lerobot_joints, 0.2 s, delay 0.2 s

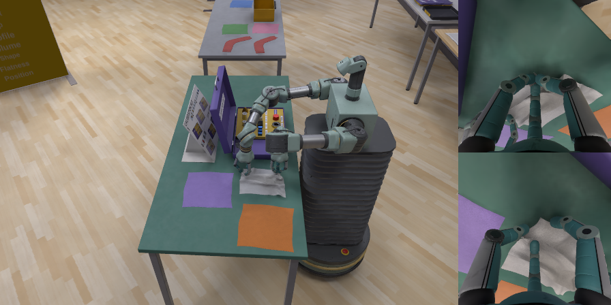R joints 89 -5 -110 66 -109 82 47, 538 86 17, 5 2 -100, -100 0 -5, 39, tips 0 -19 147, 36 17 146, -20 12 147. L joints 103 21 -125 129 -121 71 -121, 357 94 34, 3 1 -100, -88 47 -2, 1, tips 0 10 146, 6 -2 148, -8 -3 146. Torso joints 332. Base. Camera 475 1465 1354, 8 -75 -66, -100 -7 -4
{"right_j1.pos": 89.1, "right_j2.pos": -4.7, "right_j3.pos": -109.9, "right_j4.pos": 66.3, "right_j5.pos": -108.9, "right_j6.pos": 81.8, "right_j7.pos": 47.3, "right_grip.pos": 27, "right_thumb_x.pos": 0.0, "right_thumb_y.pos": -19.0, "right_thumb_z.pos": 146.9, "right_index_x.pos": 35.7, "right_index_y.pos": 16.6, "right_index_z.pos": 146.5, "right_middle_x.pos": -20.4, "right_middle_y.pos": 11.7, "right_middle_z.pos": 146.8, "left_j1.pos": 103.0, "left_j2.pos": 21.3, "left_j3.pos": -124.5, "left_j4.pos": 128.8, "left_j5.pos": -121.0, "left_j6.pos": 71.3, "left_j7.pos": -120.7, "left_grip.pos": 0, "left_thumb_x.pos": 0.0, "left_thumb_y.pos": 9.5, "left_thumb_z.pos": 145.9, "left_index_x.pos": 6.1, "left_index_y.pos": -2.3, "left_index_z.pos": 148.0, "left_middle_x.pos": -8.3, "left_middle_y.pos": -3.2, "left_middle_z.pos": 146.2, "t1.pos": 331.5, "forward.pos": 0.0, "left.pos": 0.0, "turn_left.pos": 0.0}

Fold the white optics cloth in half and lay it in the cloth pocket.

{"right_j1.pos": 88.7, "right_j2.pos": -5.3, "right_j3.pos": -109.8, "right_j4.pos": 66.4, "right_j5.pos": -109.2, "right_j6.pos": 81.3, "right_j7.pos": 48.4, "right_grip.pos": 19, "right_thumb_x.pos": 0.0, "right_thumb_y.pos": -9.3, "right_thumb_z.pos": 147.0, "right_index_x.pos": 33.0, "right_index_y.pos": 19.0, "right_index_z.pos": 146.7, "right_middle_x.pos": -12.6, "right_middle_y.pos": 7.1, "right_middle_z.pos": 146.9, "left_j1.pos": 103.0, "left_j2.pos": 21.3, "left_j3.pos": -124.5, "left_j4.pos": 128.8, "left_j5.pos": -120.9, "left_j6.pos": 71.3, "left_j7.pos": -120.7, "left_grip.pos": 28, "left_thumb_x.pos": 0.0, "left_thumb_y.pos": -18.2, "left_thumb_z.pos": 126.5, "left_index_x.pos": -30.3, "left_index_y.pos": 17.9, "left_index_z.pos": 111.4, "left_middle_x.pos": 27.4, "left_middle_y.pos": 15.9, "left_middle_z.pos": 113.7, "t1.pos": 331.5, "forward.pos": 0.0, "left.pos": 0.1, "turn_left.pos": 0.0}
